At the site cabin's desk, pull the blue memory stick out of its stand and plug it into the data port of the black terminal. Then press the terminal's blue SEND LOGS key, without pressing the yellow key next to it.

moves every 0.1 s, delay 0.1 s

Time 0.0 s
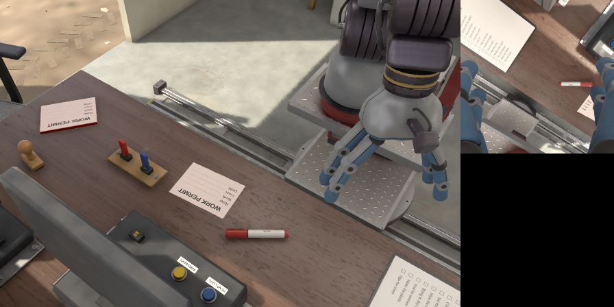C549 R549615339500597476400500499126t518426647i518574647m482574647r482426647e570516438

hold
R497501503t500504500i500496500m500496500r500504500
R492503508499501499500t500507500i500493500m500493500r500507500
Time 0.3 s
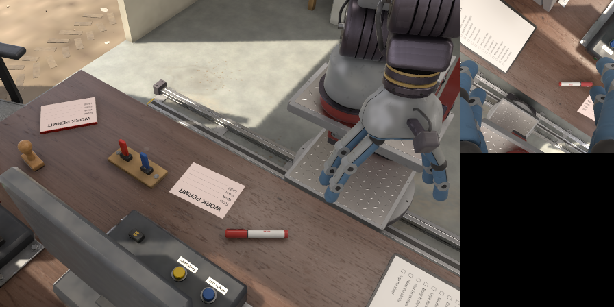C549 R549615339500597476400500499126t518426647i518574647m482574647r482426647e570516438

R485505515499502499500t500510500i500490500m500490500r500510500
R480506520498503499500t500510500i500490500m500490500r500510500
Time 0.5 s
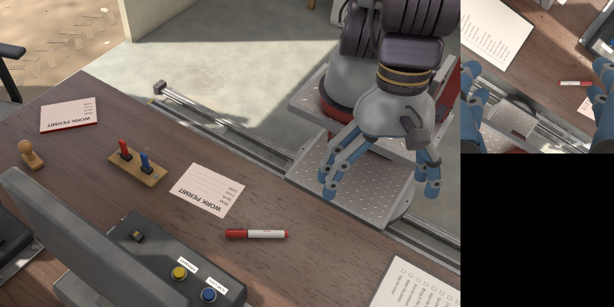C549 R547616341501597475400501500120t518432647i518568647m482568647r482432647e570516438

R473508526498505499500t500509500i500490500m500490500r500510500
R468510531497507498500t500506500i500490500m500490500r500510500
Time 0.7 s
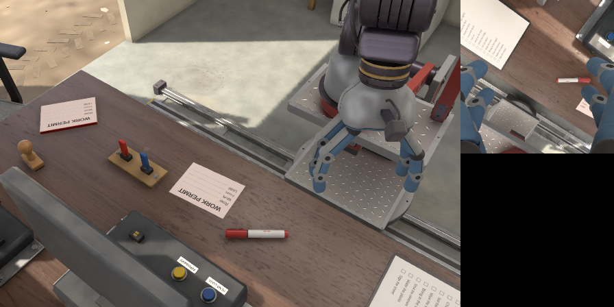C549 R542617346501597474400502502107t518439647i518561647m482561647r482439647e570516441

R465511534497508499500t500505500i500489500m500489500r500511500
R465511535496508500500t500505500i500489500m500489500r500511500
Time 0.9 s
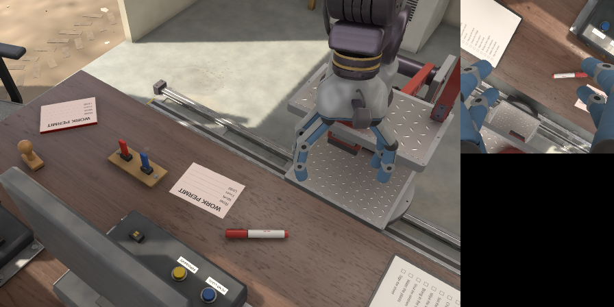C549 R535619352501596472400503507097t518443647i518555647m482555647r482445647e571516444

R464511535497509501500t500507500i500489500m500489500r500511500
R464511535497510501500t500508500i500489500m500489500r500511500
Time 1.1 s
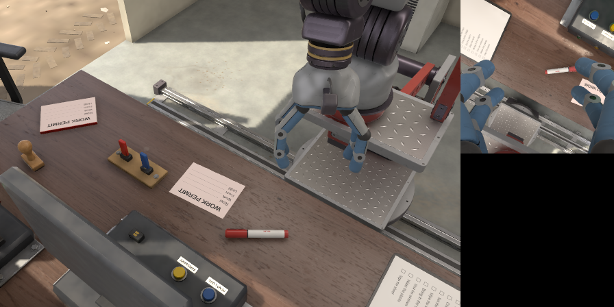C549 R528621360500595469401504513087t518446647i518548647m482548647r482452647e573516447

R464511535497510501500t500508500i500489500m500489500r500511500
R465511535497510502500t500508500i500489500m500489500r500511500
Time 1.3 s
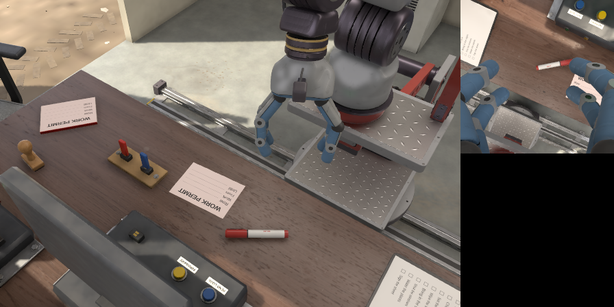C549 R521624367497594467402504520075t518451647i518542647m482542647r482458647e574516449

R465512535498511502500t500508500i500489500m500489500r500511500
R465512535498511503500t500508500i500489500m500489500r500511500
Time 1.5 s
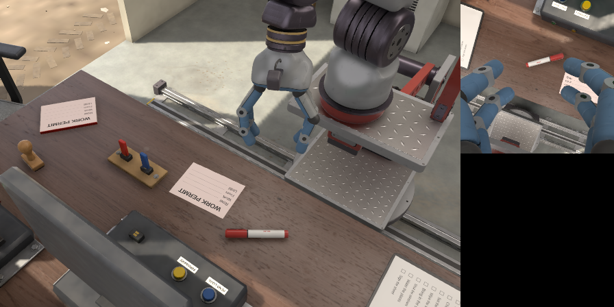C549 R513626374493593465404503527063t518456647i518535647m482535647r482464647e575516449

R465512535499510503500t500509500i500494500m500494500r500506500
R465511535499510503500t500510500i500495500m500495500r500505500
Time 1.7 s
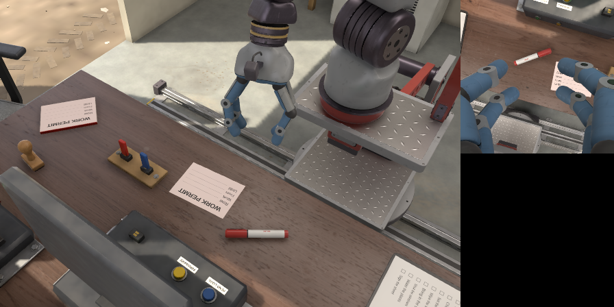C549 R506628381489593464406503534052t518461647i518529647m482529647r482471647e575516448

R465512534499510503500t500511500
R465513534500510503500t500506498i500490497m500490497r500510497
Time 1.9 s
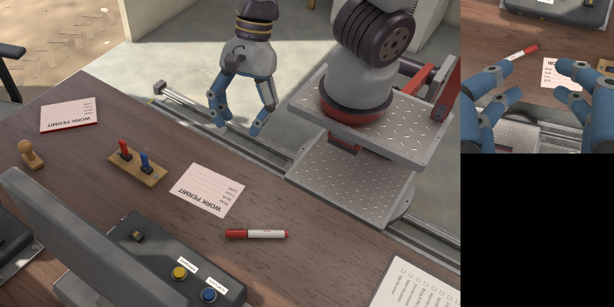C549 R498631389485592464409501541043t518468647i518527647m482527647r482473647e574516447

R465515533501509503500t500518494i500473490m500473490r500527490
R465516532501509503500t500501500i500500499m500500499r500500499
